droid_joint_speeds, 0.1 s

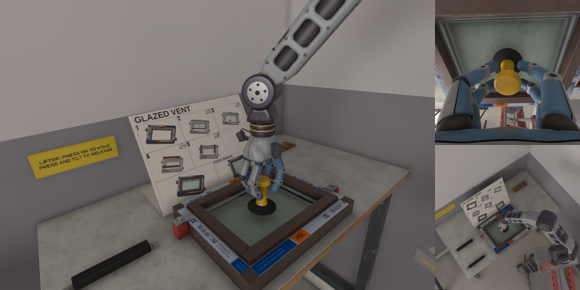R joints -51 34 107 0 40 117, 606 417 89, 0 0 -100, 41 -91 0, 34, tips 19 -25 146, 18 25 147, -18 26 146, -18 -27 146. Torso joints 445. Base. Camera 107 625 429, 91 -18 -37, -22 -97 -6

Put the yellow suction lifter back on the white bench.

[0.00, 0.00, 0.00, 0.00, 0.00, 0.00, 0.80, 0.000, 0.013, 0.000, 0.000, -0.032, 0.000, 0.000, -0.010, 0.000, 0.000, 0.010, 0.000, 0.000, 0.000, 0.000, 0.00]
